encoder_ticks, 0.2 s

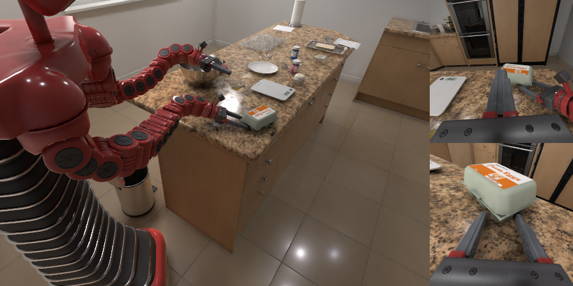R joints -28 24 -19 2 99 25 91, 696 256 928, 92 -17 -34, -18 -98 0, 55. L joints 99 22 -30 9 58 -31 113, 643 429 1105, 78 -61 -17, -62 -79 0, 0. Torso joints 619. Camera 386 -666 1602, 14 75 -64, 99 -16 3
1728,2324,1827,2071,3169,2338,3078,55,3170,2300,1706,2155,2707,1698,3337,0,619

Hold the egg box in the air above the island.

1697,2333,1860,2062,3191,2324,3095,55,3170,2300,1707,2155,2707,1698,3337,0,619
